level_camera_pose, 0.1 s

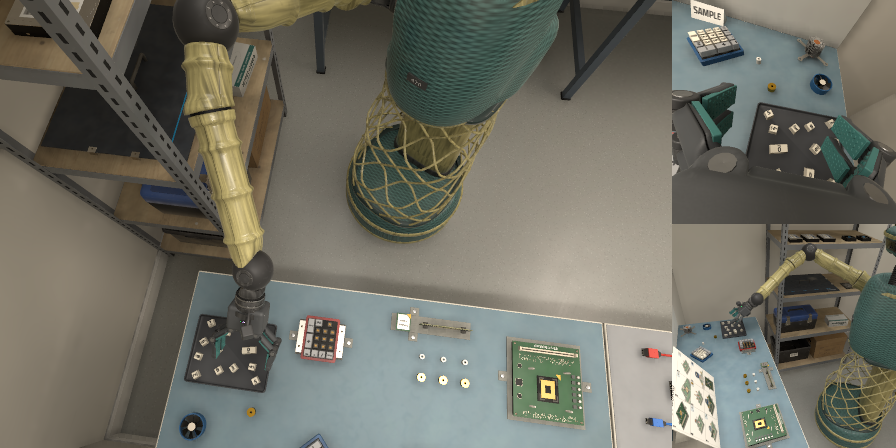R -210 985 19, -16 65 -75, -98 1 22, 112. Base. Camera 1109, 0 94 33, 100 0 0
R447746255484565425402501522112 B500500500

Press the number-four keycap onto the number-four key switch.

R447746255484565425402500522112
